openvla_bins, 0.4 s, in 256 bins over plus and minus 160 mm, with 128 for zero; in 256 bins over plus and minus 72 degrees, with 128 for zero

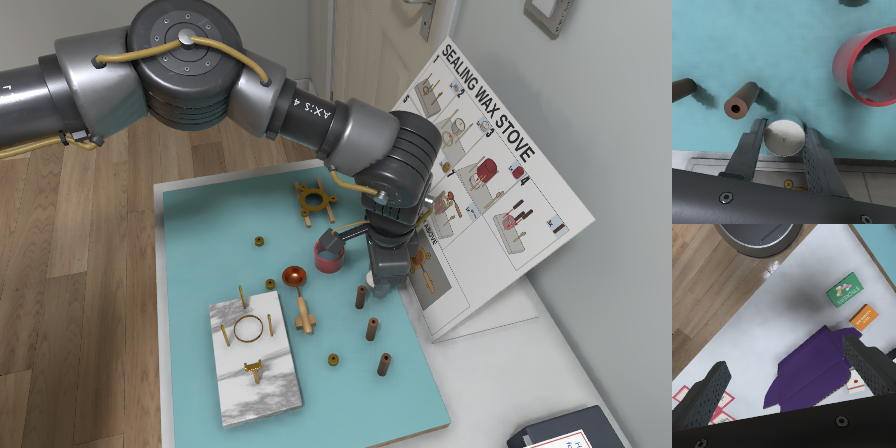R -60 300 142, -4 63 78, 28 -74 61, 110. L 68 87 731, -4 62 78, -9 -78 62, 37. Base. Camera 663, 4 -63 -78

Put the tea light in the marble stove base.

128 128 128 128 128 128 255 126 111 105 128 130 131 76 128 128 128
